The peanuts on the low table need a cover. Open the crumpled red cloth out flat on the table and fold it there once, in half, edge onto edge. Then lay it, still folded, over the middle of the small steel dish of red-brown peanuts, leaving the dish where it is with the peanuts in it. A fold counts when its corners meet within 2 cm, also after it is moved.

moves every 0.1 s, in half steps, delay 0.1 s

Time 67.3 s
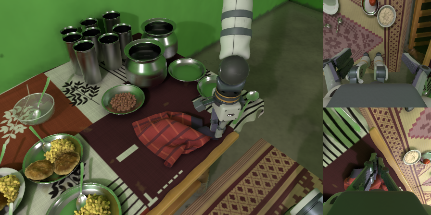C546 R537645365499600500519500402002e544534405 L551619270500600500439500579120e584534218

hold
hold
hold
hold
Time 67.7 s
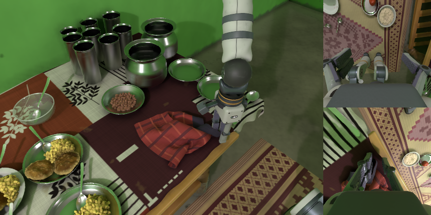C546 R539646365500600500520500402026e543534405 L551619270500600500439500579120e584534218

hold
R500480500501500499503
R497458500500500500508
R486430502500502500500
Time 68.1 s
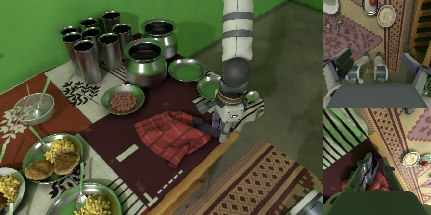C546 R538646365500600500520500402026e544534405 L551619270500600500439500579120e584534218

R469420504500506500500
R439430510500514500500
R413452515500522500500
R393470517500526500500
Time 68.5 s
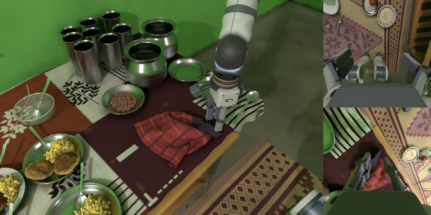C546 R531631366500600500514500401034e553527410 L551619270500600500439500579120e584534218

R390476517500526500500
R390480517500526500500
R390480520501526501500
R389480518501526501500
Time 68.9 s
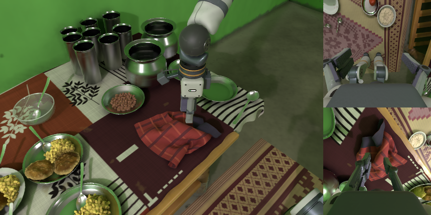C546 R513627369501600500499500400034e550529408 L551619270500600500439500579120e584534218

R390480520501526501500
R392480518501528501500
R395482518501526501500
R409484516501522501500
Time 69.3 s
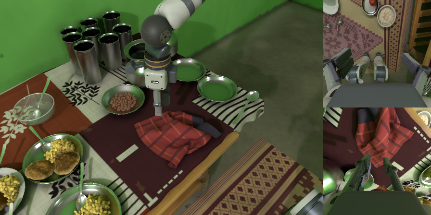C546 R490623373501600500480500402034e542532404 L551619270500600500439500579120e584534218

R430488513503516503500
R459492508503510503500
hold
hold
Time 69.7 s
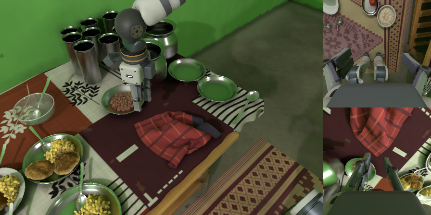C546 R478621375501600500470501405034e535535399 L551619270500600500439500579120e584534218

hold
hold
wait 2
R500502503
hold
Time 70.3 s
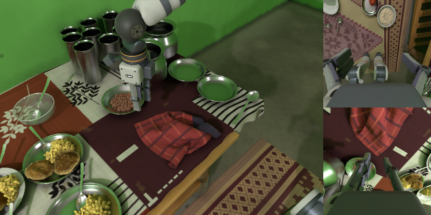C546 R478621375500600501470501405034e535535399 L551619270500600500439500579120e584534218

hold
hold
R499518499
R499538499
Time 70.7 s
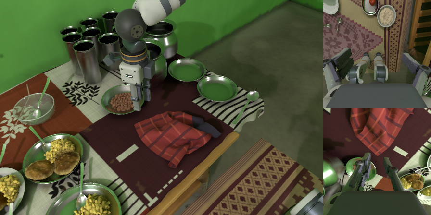C546 R478621376500600501470501405034e535535399 L551619270500600500439500579120e584534218

R499564499499500501500
R499578499
R499586499
R499582499
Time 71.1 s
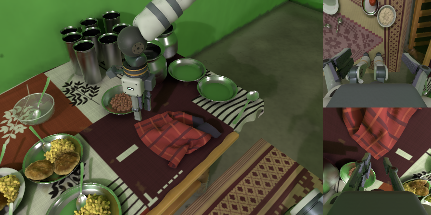C546 R478633375500600500470500405034e531537396 L551619270500600500439500579120e584534218

R497568500
R500552500
R500530500
hold
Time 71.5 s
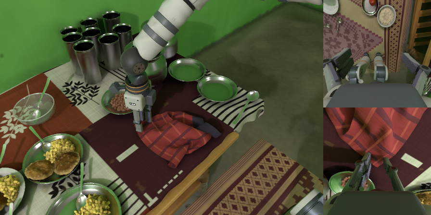C546 R478646375500600500470500405034e526542390 L551619270500600500439500579120e584534218

hold
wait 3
R499500499
hold
hold
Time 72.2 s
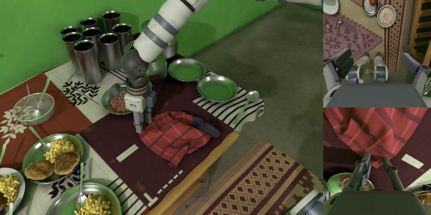C546 R478646375500600500470500405034e526543390 L551619270500600500439500579120e584534218

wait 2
R500504500
R500506500
R500510500
R500500500
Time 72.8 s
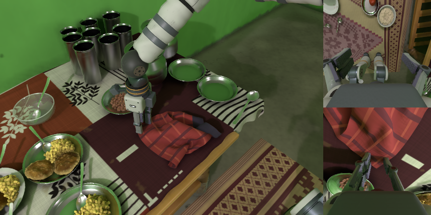C546 R478647375500600500470500405034e525543389 L551619270500600500439500579120e584534218

hold
hold
hold
hold
hold
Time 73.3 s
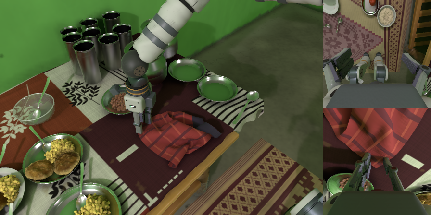C546 R478647375500600500470500405034e525543389 L551619270500600500439500579120e584534218

R500502500500500500466
R501506501
R503510503
hold
R499510501
R500506500
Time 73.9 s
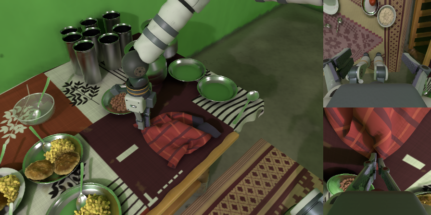C546 R478647375500600500470500405001e525543389 L551619270500600500439500579120e584534218

hold
hold
R495484494500498500500
R488458490500494500500
